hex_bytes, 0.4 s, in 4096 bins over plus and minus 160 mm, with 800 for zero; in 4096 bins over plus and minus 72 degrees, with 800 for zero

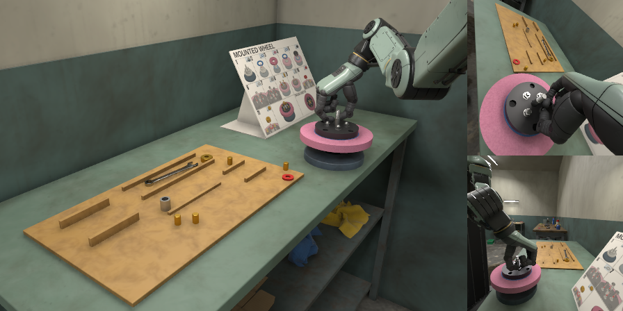R 288 391 1114, 7 100 1, -99 7 -8, 0, tips 23 40 129, 27 66 131, 8 52 88, -13 49 78. Base. Camera 493, 0 41 91, 100 0 0

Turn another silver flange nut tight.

800800800800800800FEC81A8B776C8257607608008017C28008017D1800800800
